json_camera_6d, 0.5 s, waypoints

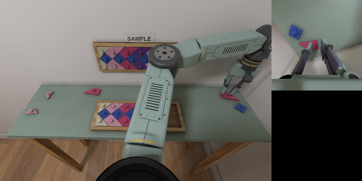R 435 -5 609, 0 68 73, -91 -30 27, 25. Base. Camera 511, 0 -67 -74
{"arm": {"position": [0.435, -0.005, 0.609], "rotation": [-0.406, 0.668, -0.623, -0.914, -0.300, 0.274], "gripper": 0.025}, "base": [0.000, 0.000, 0.000]}

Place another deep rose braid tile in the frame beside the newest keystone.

{"arm": {"position": [0.468, -0.002, 0.629], "rotation": [-0.449, 0.662, -0.600, -0.894, -0.329, 0.305], "gripper": 0.025}, "base": [0.000, 0.000, 0.000]}
